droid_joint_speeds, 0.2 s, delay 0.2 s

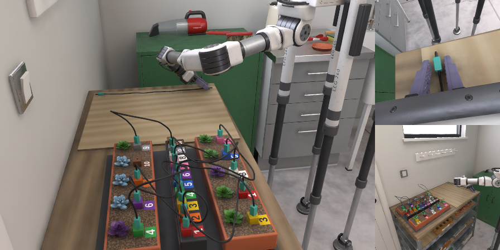R joints -16 84 104 101 52 96 111, 484 -239 24, -73 20 -65, 26 96 0, 24. Torso joints 679. Base. Camera 1076 1047 609, -32 -81 -48, -93 37 -1

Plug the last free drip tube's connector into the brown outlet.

[0.00, 0.00, 0.00, 0.01, 0.00, 0.00, 0.00, 1.00, 0.000, 0.000, 0.000, 0.00]
